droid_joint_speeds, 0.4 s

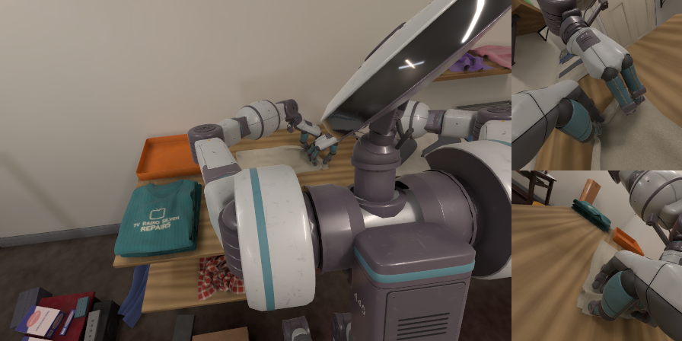R joints 97 49 -94 92 119 -46 -67, 688 -127 805, 1 13 -99, 0 99 13, 28, tips 21 34 153, 30 82 155, 6 82 155. L joints 99 19 -90 69 106 -52 -51, 784 -102 807, 0 -1 -100, 1 100 -1, 0, tips 22 -49 153, 30 -66 155, 7 -61 153. Torso joints 454. Base. Camera -178 213 1660, 71 -3 -71, -11 -99 -6

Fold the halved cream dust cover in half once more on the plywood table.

[-0.01, 0.03, 0.00, 0.05, -0.02, 0.02, 0.02, 0.75, 0.000, 0.000, 0.000, 0.000, 0.000, 0.000, 0.000, 0.000, 0.000, 0.00, 0.00, 0.00, 0.00, 0.00, 0.00, 0.00, 1.00, 0.000, 0.000, 0.000, 0.000, 0.000, 0.000, 0.000, 0.000, 0.000, 0.000, 0.000, 0.000, 0.000]
